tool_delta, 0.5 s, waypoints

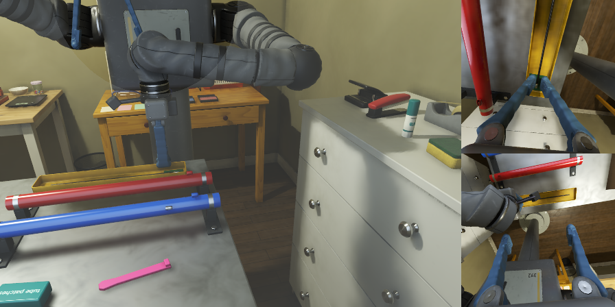R -270 72 755, 0 100 0, -97 0 -22, 124. L -171 344 710, 0 100 0, -20 0 98, 11. Camera 390, -1 42 91, 100 2 0

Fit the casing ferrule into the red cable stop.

R500500500 L500500517500500502503
